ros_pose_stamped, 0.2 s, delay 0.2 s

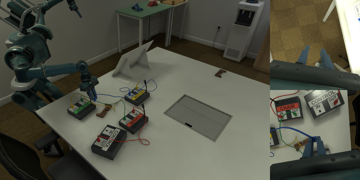R 546 -469 225, 23 -19 -95, -64 -77 0, 12. L 328 532 433, 39 14 -91, 34 -94 0, 35. Base. Camera 745 -1423 983, 4 80 -60, 100 -5 0
right_pose: {position: {x: 0.5459, y: -0.4686, z: 0.2253}, orientation: {x: 0.928, y: -0.339, z: 0.144, w: 0.052}}
right_gripper: {position: 0.0119}
left_pose: {position: {x: 0.3278, y: 0.5325, z: 0.4328}, orientation: {x: -0.963, y: -0.167, z: -0.209, w: 0.034}}
left_gripper: {position: 0.0348}
base: {forward: 0.0000, left: 0.0000, turn_left: 0.000}

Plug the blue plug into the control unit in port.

right_pose: {position: {x: 0.5941, y: -0.5629, z: 0.1608}, orientation: {x: 0.927, y: -0.246, z: 0.274, w: 0.069}}
right_gripper: {position: 0.0073}
left_pose: {position: {x: 0.3276, y: 0.5329, z: 0.4326}, orientation: {x: -0.963, y: -0.167, z: -0.209, w: 0.034}}
base: {forward: 0.0002, left: 0.0002, turn_left: 0.000}
